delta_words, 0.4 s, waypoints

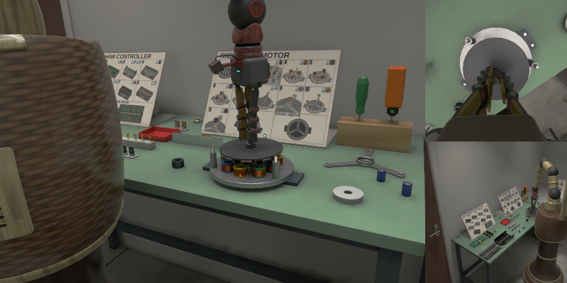R 77 254 800, 1 100 0, 40 0 -92, 13. Base. Camera 361, -2 32 95, 100 5 0

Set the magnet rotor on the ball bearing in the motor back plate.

R down 7 close 6 B500500500
